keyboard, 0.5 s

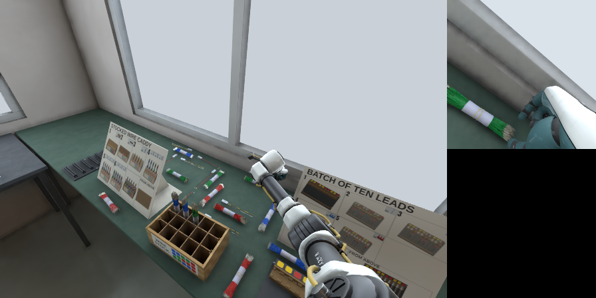R 243 631 674, 0 100 0, 56 0 83, 19, tips 15 23 124, 15 71 126, 6 43 74, -10 40 66, -22 39 60. Base. Head -40 32. Camera 1466, 1 55 83, 100 -2 0

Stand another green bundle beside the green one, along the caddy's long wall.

> a1 f32
